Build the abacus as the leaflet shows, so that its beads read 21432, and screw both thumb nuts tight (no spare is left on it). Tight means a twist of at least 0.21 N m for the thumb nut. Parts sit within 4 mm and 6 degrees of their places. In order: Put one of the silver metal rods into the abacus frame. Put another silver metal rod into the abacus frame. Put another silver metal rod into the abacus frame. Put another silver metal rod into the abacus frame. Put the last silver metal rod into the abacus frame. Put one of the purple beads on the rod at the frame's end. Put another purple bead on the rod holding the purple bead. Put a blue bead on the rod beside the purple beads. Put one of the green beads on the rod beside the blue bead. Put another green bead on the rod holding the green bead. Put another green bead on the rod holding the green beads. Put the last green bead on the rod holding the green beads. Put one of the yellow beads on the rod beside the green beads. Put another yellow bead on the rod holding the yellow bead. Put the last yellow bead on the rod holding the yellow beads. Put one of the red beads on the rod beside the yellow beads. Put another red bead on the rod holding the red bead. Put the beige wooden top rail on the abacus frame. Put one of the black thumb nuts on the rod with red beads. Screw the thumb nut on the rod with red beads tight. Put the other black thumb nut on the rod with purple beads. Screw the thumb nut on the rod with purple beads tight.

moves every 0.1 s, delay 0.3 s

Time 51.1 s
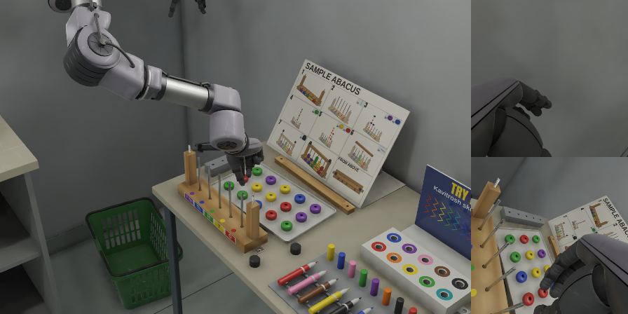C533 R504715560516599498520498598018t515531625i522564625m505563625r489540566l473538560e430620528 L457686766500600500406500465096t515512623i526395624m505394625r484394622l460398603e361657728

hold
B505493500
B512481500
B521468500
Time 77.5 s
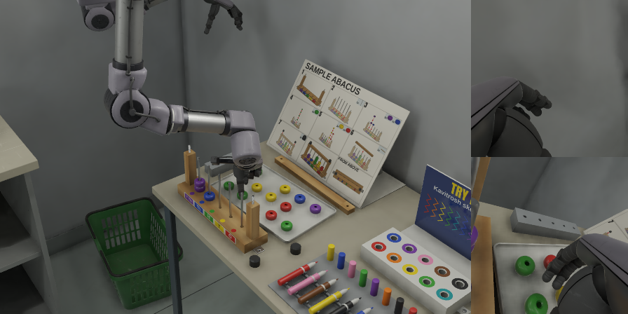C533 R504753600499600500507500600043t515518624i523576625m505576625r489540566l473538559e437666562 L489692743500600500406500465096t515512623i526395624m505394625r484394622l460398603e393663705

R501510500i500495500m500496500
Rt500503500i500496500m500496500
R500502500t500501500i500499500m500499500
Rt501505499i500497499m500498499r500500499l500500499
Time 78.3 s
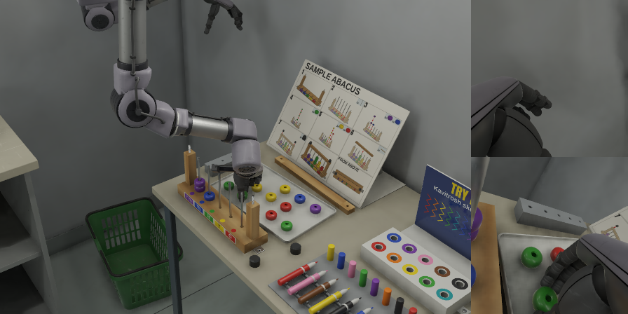C533 R504759600499600500507500600027t515525624i522567625m505567625r489540564l473538558e440666563 L489692743500600500406500465096t515512623i526395624m505394625r484394622l460398603e393663705

R498459497i499493498m500494498l500500498
R496450494r500500497l500500498
R489451484500504500500
R482456474500508500500i500494499r500501497l500501498
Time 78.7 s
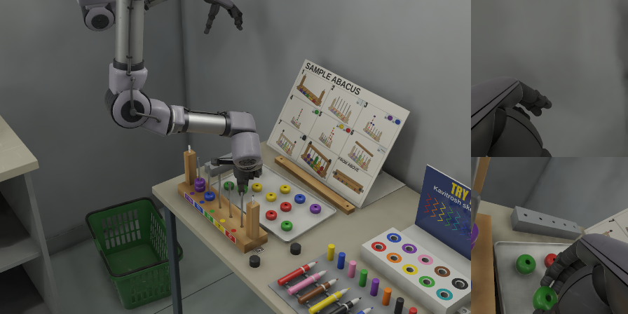C533 R504749599500600500507500600026t515526624i522567625m505567625r489540561l473538555e435665560 L489692743500600500406500465096t515512623i526395624m505394625r484394622l460398603e393663705

R477460468500510500500
R477464467500509500500
R480471473501507500500t500511497r500501499l500501499
R485479480501506500500
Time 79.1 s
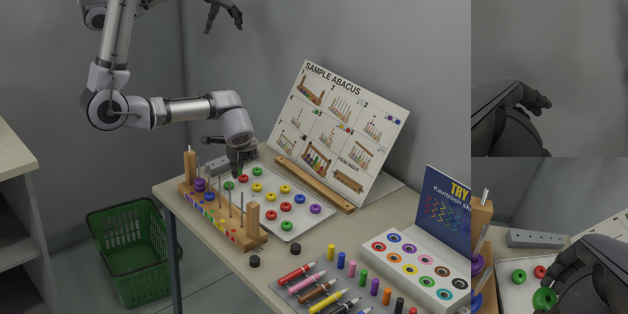C533 R499732592500600500514500599026t515525624i522566625m505566625r488541558l473538553e426660549 L489692743500600500406500465096t515512623i526395624m505394625r484394622l460398603e393663705

R492489490
R497496496r500501499l500501499
hold
hold
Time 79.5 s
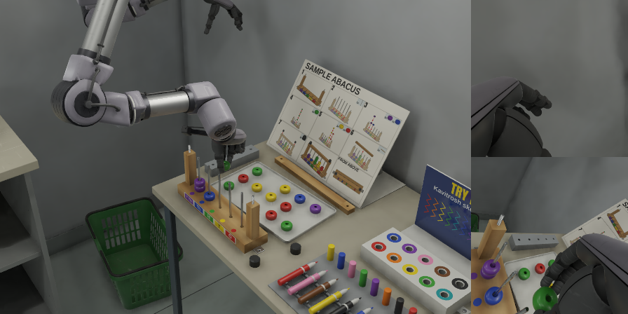C533 R491721582500600500524500597026t515526624i522566625m505566625r488542556l472539552e419646528 L489692743500600500406500465096t515512623i526395624m505394625r484394622l460398603e393663705

R496503498
R493505496
R493507497
R496508498
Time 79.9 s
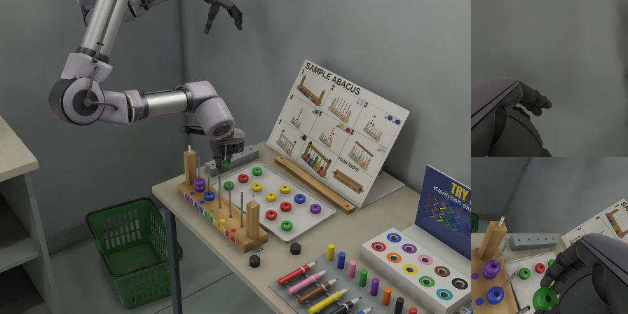C533 R490721582500600500524500597026t514525624i522566625m505566625r488543555l472540551e418644526 L489692743500600500406500465096t515512623i526395624m505394625r484394622l460398603e393663705

R499510500
R500512500
R500516501
R500518500
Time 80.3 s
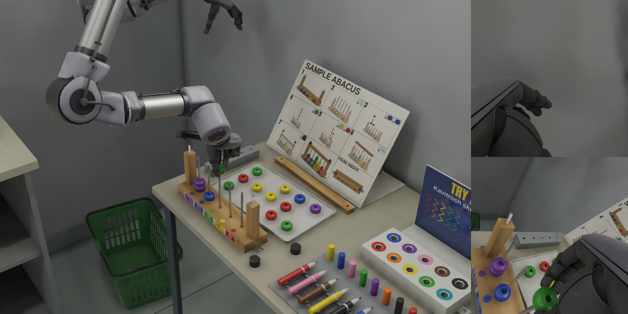C533 R488724581500600500524500597026t514525624i522566625m505566625r488543555l472540551e417644527 L489692743500600500406500465096t515512623i526395624m505394625r484394622l460398603e393663705

R500513500
hold
hold
hold
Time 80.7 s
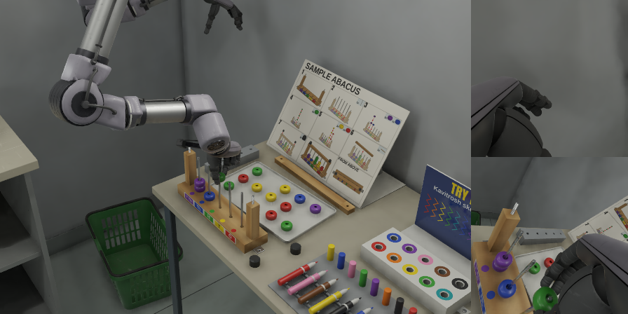C533 R488730581500600500524500597026t514525624i522566625m505566625r488543555l472540551e417647531 L489692743500600500406500465096t515512623i526395624m505394625r484394622l460398603e393663705

R500511500t502509498i500496499m500496499
R500522500t500503500i500499500m500499500
R500527501t500499500i500501500m500501500
R500524500
R500517500t500499500i500501500m500501500
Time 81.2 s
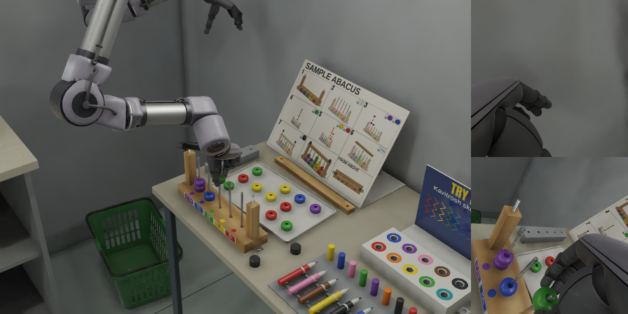C533 R488732580500600500524500597026t515525624i522566625m505566625r488543555l472540551e417648532 L489692743500600500406500465096t515512623i526395624m505394625r484394622l460398603e393663705

R500508500i500501500m500501500
R500492500t500497500i500503500m500503500
R500476500t500494500i501508500m500507500r500499503l500499502
R501460500r500498506l501498505
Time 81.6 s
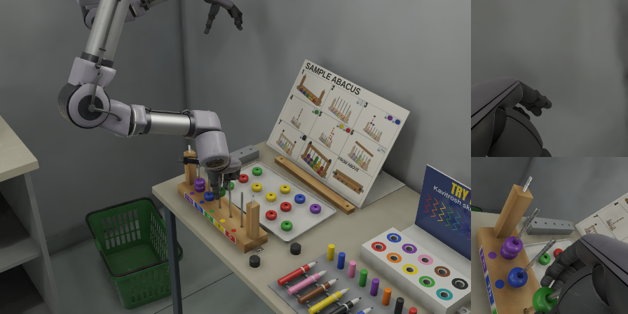C533 R489742581500600500524500597029t514524624i522568626m505568625r488543555l472540551e419652537 L489692743500600500406500465096t515512623i526395624m505394625r484394622l460398603e393663705

R504453502t500497500r500498508l501498506
R516462512500498500500l500499505
R527481524500496500500m500501500r500500504l500500503
R524506534500495500500l500500502
